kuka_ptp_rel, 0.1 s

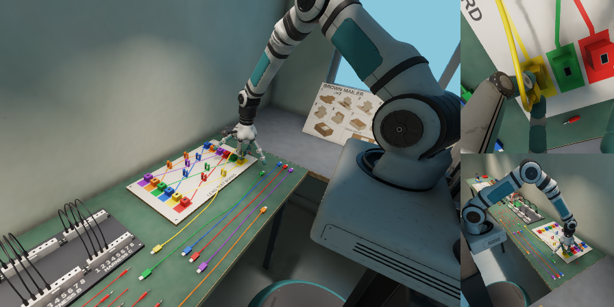R joints 29 51 97 4 32 50, 540 -253 816, 1 4 -100, 14 -99 -3, 81, tips 0 -17 150, 111 -37 130, 69 96 129, -5 9 144, -112 -36 129. Torso joints 735. Base. Camera 162 532 1367, 41 -74 -54, -85 -52 7

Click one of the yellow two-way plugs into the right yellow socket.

PTP_REL {A1 -0.02, A2 -0.36, A3 0.09, A4 -0.03, A5 0.27, A6 0.05}
GRIP(66.0)
